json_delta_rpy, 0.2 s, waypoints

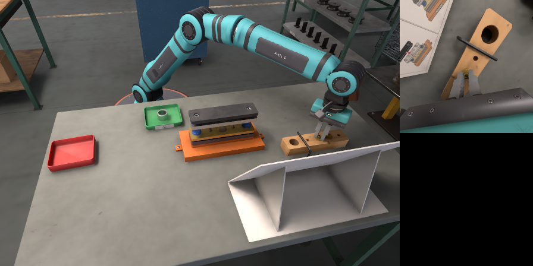R 598 754 51, 0 0 -100, -53 -85 0, 12. Camera 1274 381 668, -72 -5 -69, -8 100 1

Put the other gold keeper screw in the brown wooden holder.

{"arm": {"position": {"x": 0.2, "y": 0.3, "z": 0.2}, "grip": 0.45}}
